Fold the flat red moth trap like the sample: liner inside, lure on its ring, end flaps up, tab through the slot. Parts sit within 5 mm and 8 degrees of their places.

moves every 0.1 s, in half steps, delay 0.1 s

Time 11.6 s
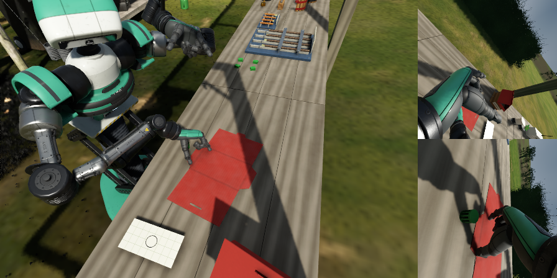C548 R481676392533585460578500563055t514499625i514595625m506544573r490541564l479539558e388634335 L480583411511518402405472484072t515512623i516395624m506456574r490459566l478461560e488620507

R490474487501496502500t501499500i501500500m500500499
R479450461501490502500t501495500i500505500m500500501r500500501l500500501
R467442435500486500500t501490499i500509499m500500503r500500502
R456450418500482500500t500490499i500509499m500500503l500499503
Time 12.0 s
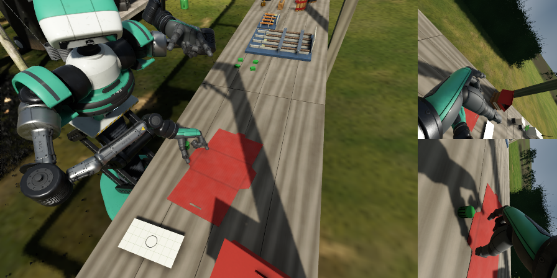C548 R479671388534586461575500566055t515499625i515595626m506544571r490541563l479540557e383630333 L480583411511518402406471484072t515512623i516395624m506456574r490459566l478461560e488620507

R450464405501482502500r500500502l500500501e397456475
R449472398501482502500l501500501e394460484
R448478396501482502500e396468495
R447482395501480502500
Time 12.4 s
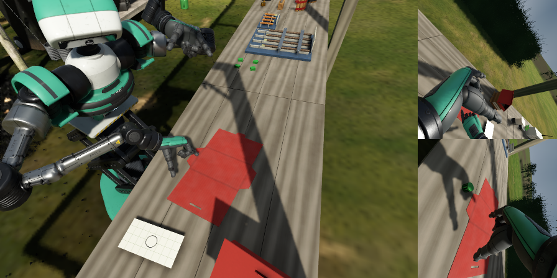C548 R469662369539586466566500575070t515489623i515604624m506544574r490541566l478539559e362621327 L480583411511518402405472484072t515512623i516395624m506456574r490459566l478461560e488620507

R447486395501482502500
R448492396501482502500
R451494400500482500500
R453498406498482501500
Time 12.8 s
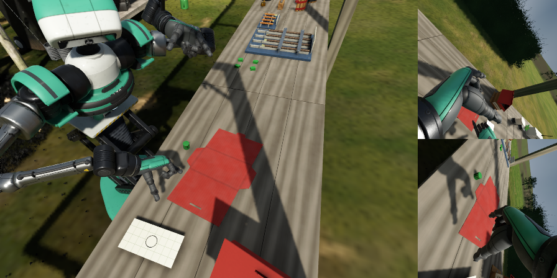C548 R457659347543586473554500584070t515489623i515604624m506544574r490541566l479539559e343617328 L480583411511518402405472484072t515512623i516395624m506456574r490459566l478461560e488620508

R455500412500484503500
R458502417501486502500
R462506426500486500500
R467512435498488501500
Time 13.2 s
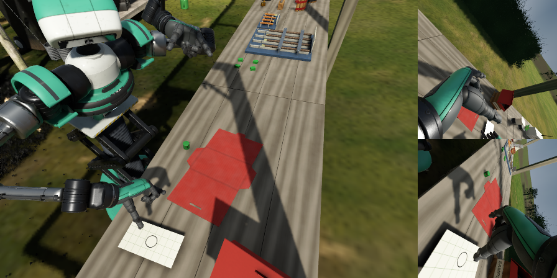C548 R447658327546586478544500590070t515489623i515604624m506544574r490541566l479539559e336616330 L480583411511518402405472484072t515512623i516395624m506456574r490459566l478461560e488620507

R474516447500490503500
R480522463501492502500
R488518477500494500500
R494508489
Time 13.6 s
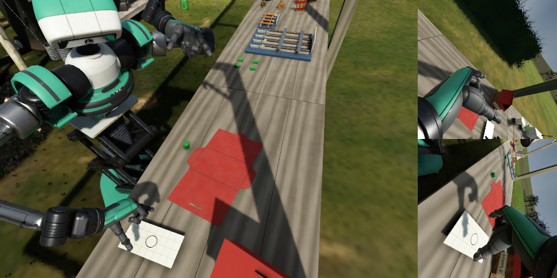C548 R441662316547587482536499593070t515489623i515604624m506544574r490541566l479539559e336616330 L480583411511518402405472484072t515512623i516395624m506456574r490459566l478461560e488620507

R499502498
hold
hold
hold
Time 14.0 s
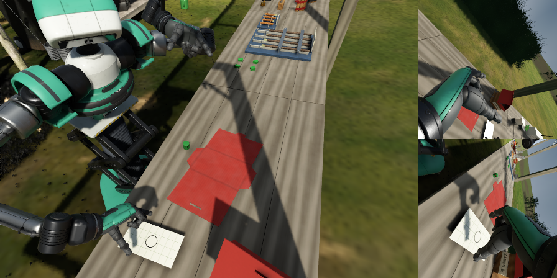C548 R441663314547586483535500594070t515489623i515604624m506544574r490541566l479539559e336617330 L480583411511518402405472484072t515512623i516395624m506456574r490459566l478461560e488620507

R509514496
R516530491
R519538489
R520536490498500501500
